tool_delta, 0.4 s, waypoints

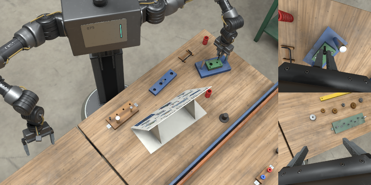R -448 1407 480, -2 91 -42, -81 -26 -53, 110. L 514 1575 1135, -1 100 0, 67 1 -74, 12. Base. Camera 1679, 1 88 48, 100 -1 0

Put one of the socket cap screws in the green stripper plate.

R500500500 L500499511500500500488 B500500500
